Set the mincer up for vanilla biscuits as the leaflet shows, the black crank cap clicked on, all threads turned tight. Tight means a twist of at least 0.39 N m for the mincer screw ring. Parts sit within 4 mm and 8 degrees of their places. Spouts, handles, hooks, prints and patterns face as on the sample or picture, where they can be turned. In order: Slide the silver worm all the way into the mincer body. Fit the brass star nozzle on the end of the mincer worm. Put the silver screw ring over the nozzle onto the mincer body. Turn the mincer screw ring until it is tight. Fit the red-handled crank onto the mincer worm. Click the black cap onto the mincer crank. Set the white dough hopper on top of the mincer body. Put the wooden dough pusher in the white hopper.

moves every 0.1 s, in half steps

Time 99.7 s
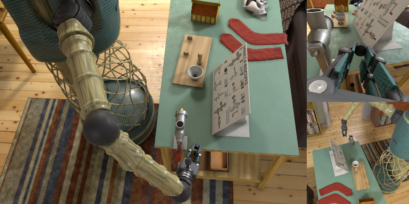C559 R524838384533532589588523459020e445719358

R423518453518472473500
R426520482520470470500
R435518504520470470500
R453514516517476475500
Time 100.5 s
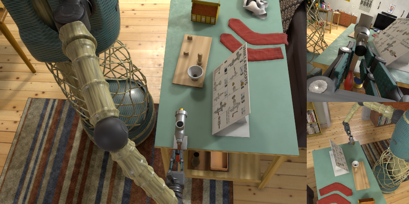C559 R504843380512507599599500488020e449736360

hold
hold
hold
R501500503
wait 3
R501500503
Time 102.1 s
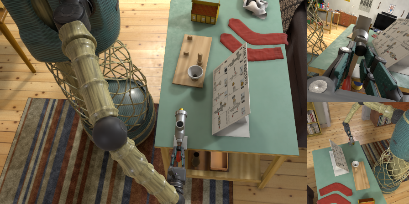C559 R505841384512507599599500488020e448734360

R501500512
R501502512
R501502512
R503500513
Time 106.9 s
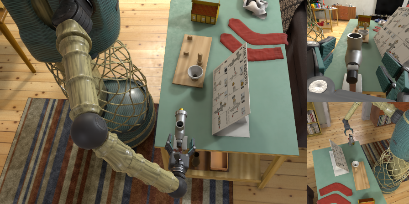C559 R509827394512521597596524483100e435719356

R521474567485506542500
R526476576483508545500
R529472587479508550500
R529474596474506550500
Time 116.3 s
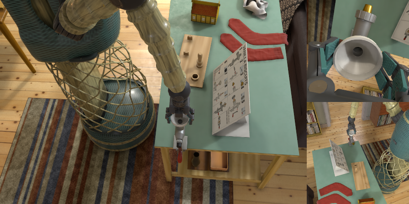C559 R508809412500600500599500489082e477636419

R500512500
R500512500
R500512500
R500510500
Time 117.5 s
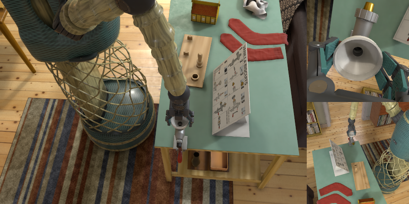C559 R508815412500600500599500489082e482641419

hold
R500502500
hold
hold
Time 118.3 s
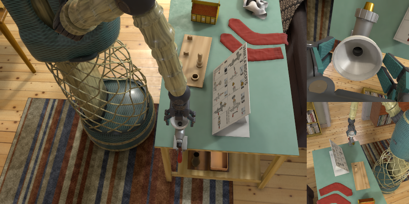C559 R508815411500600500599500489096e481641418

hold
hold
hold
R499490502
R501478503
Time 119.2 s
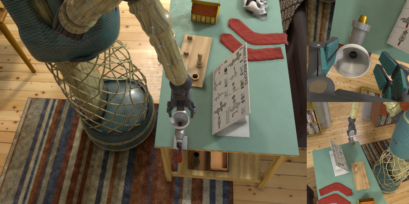C559 R511806420500600500600500491069e478634425

R530510599500490500467
R532520609500490500500
R532524611500490500500
R532526611502490501500
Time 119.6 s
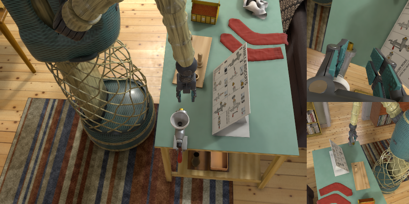C559 R517810444500600499600500499048e491635444

R532526611503490499500e542516576
R532524611501490498500e538514578
R532524611501490498500e535516584
R532524611501490498500
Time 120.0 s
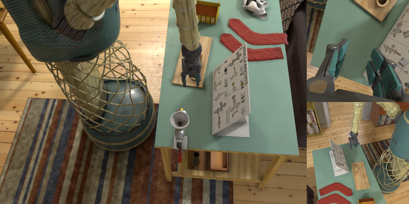C559 R524815468500600500600500506048e501639463

R532526611502490501500
R533524610502490501500
R533524610501490498500
R532524611501490498500
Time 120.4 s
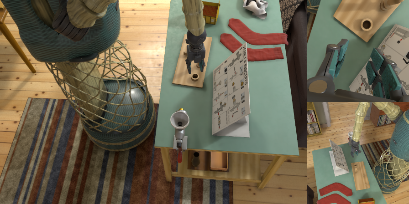C559 R531820491500600499599500514048e507645484

R531524613501490498500
R532524609503490499500
R530524603503490499500e509524561
R527522595500492500500e507524556
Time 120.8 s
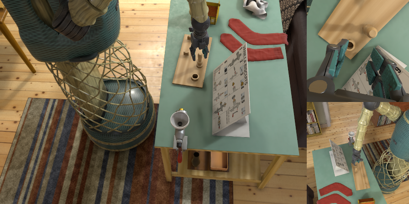C559 R537825514500600500598500521048e510651501

R520518574500494500500e503518542
R515512549501496498500
R507506522
R502502505
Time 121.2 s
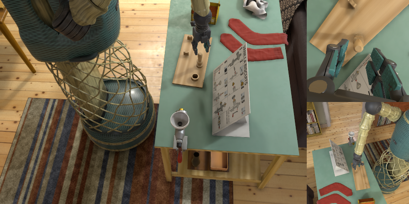C559 R540827524500600500597500523048e511654509

hold
hold
R500516500500498500500
R499530502
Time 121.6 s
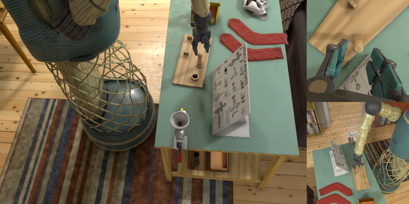C559 R540829524500600500597500524048e511655509

R499544502
R501550503
R499548502
R500540500
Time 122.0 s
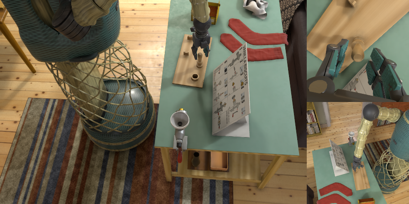C559 R540837524500600500597500524048e515664512

R500530500
R499520502
hold
hold
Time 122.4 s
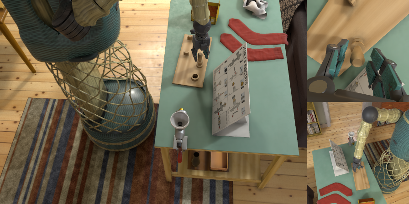C559 R540842524500600500597500524048e517667513

R498502499500500500460
R498502499500500500460
R500502500500500500460
R500502500500500500477
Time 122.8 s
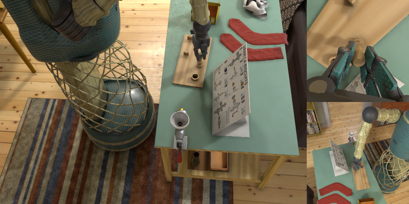C559 R540842524500600500597500524022e517667513

hold
hold
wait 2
R500488500
R500472500
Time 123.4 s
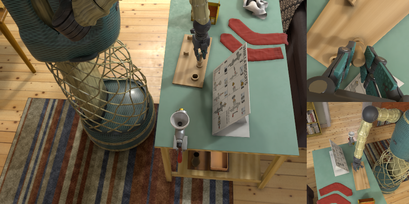C559 R540840524500600500597500524022e516667513

R498450495
R496432487
R491424466502498501500
R484430444
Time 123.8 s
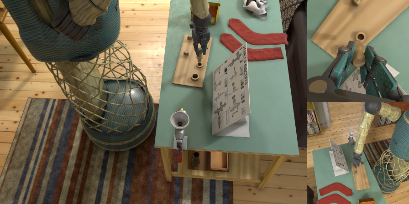C559 R538825519500600500597500525022e511654507

R478440421500496500500e470436419
R474448403499496502500e469442412
R471454395499496502500e469446407
R469458394499496502500
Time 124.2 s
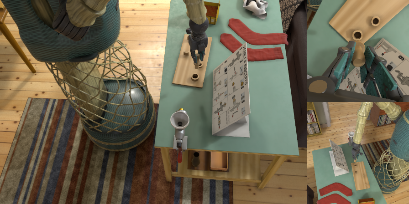C559 R534815501500600501596500527022e505642489

R468458393499496502500
R468458391500496500500
R470458392500496500500
R470458392497496501500
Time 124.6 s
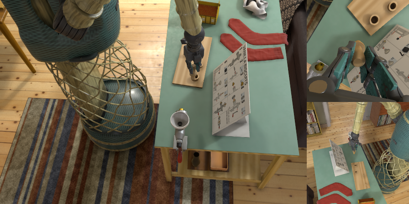C559 R526804475500600501595499531022e496633467

R469456394497496501500e435460408
R469456394499496502500
R468458391499496502500
R468458391497496501500
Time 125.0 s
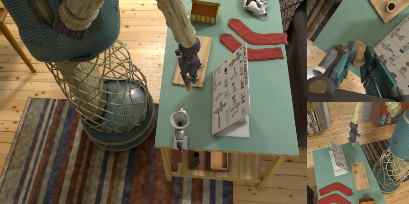C559 R519794452500600501594500534022e481625446

R470456392497496501500
R469456394497496501500e402478411
R470458392499496502500e397484411
R470460392500496500500e400488423
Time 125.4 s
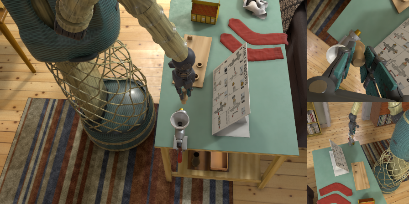C559 R514786432500600501593500536022e461621426

R473472400498496499500e416494436
R477488414497494501500
R484504440
R494514463
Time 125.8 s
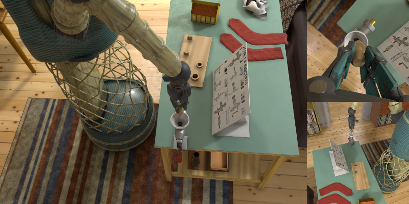C559 R508783413500600501592499540022e447622413

R499512484
hold
R499500502
hold
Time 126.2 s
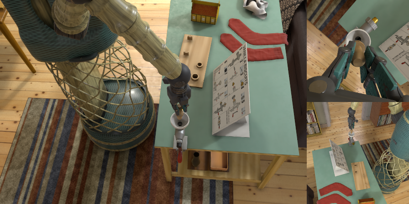C559 R508784411500600500592500540022e448623413

R500504500
R500514500
R500526500
R502544501
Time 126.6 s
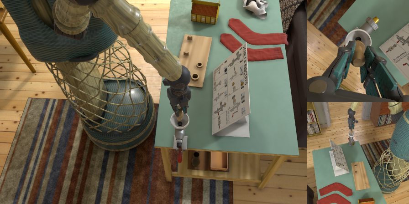C559 R508788411500600500592500540022e451624413

R502560501497498501500e553526503
R502562501e556528504
R499556502
R499544502
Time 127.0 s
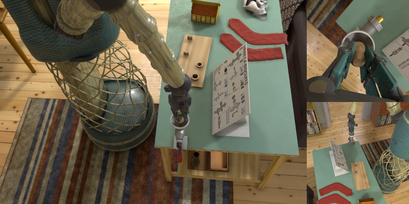C559 R508799411499600499592501540022e463631413

R499536502
R500526500
R500518500
R500510500
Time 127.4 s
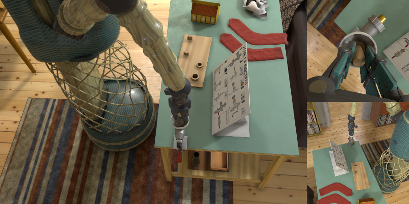C559 R508805411499600499592501540022e469634414

R499504502
hold
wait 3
R500502500
R500506500
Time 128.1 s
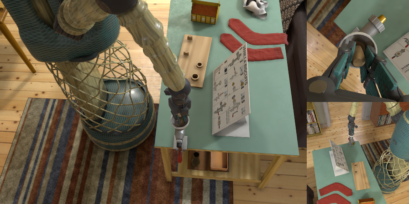C559 R508805411499600499592501540022e470635414

R499508502
R499510502
R499510502
R500510500
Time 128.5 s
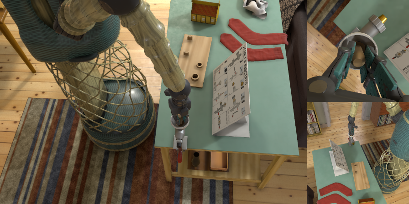C559 R508807411499600499592501540022e471636414

R500510500
R500502500
hold
hold
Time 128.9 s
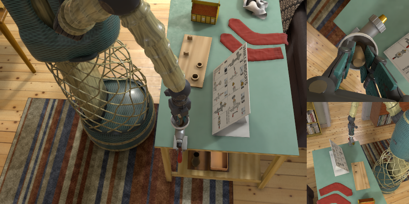C559 R508807411499600499592501540022e471636414

hold
hold
hold
R500502500500500500524
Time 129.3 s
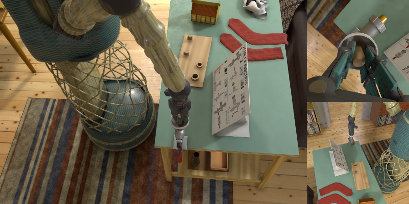C559 R508807411499600499592501540022e472636414

hold
hold
hold
hold
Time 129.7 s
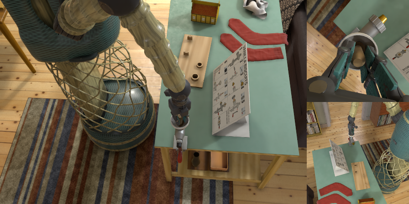C559 R508807411499600500592501540030e471636414

hold
hold
hold
hold
R501492503
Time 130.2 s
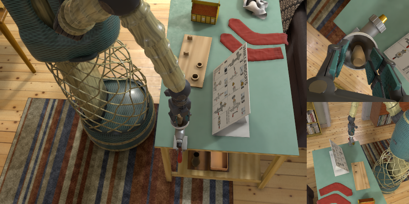C559 R508807411499600499592501540046e471636414

R499480502
R499462502
R500450500
R500444500
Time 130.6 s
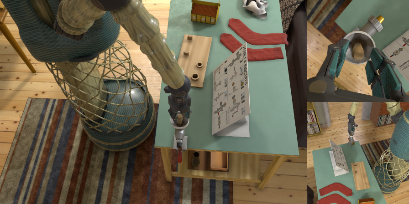C559 R508799411500600499592501540046e464631414

R500446500
R501460503e450474497
R499476502
R500490500
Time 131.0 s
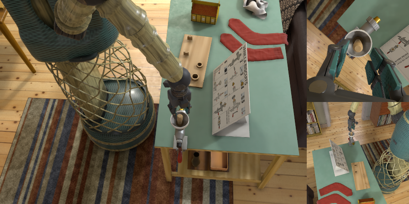C559 R508790412500600499591501540046e455626414

hold
hold
hold
hold
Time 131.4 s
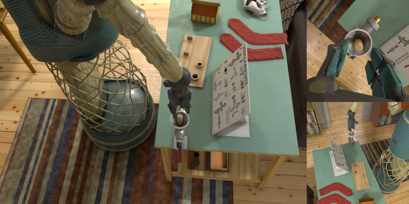C559 R508790411499600499591501540046e455625414

hold
hold
hold
hold
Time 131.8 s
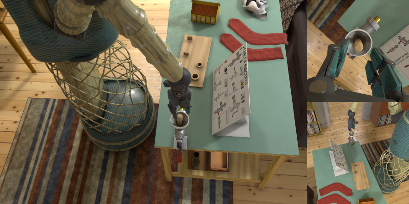C559 R508790411499600499591501540046e455625414

hold
hold
hold
hold
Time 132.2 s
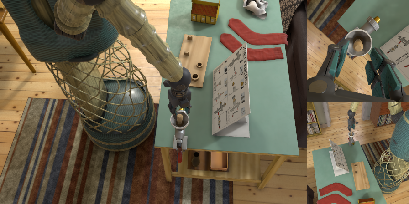C559 R508790411499600499591501540046e455625414

done
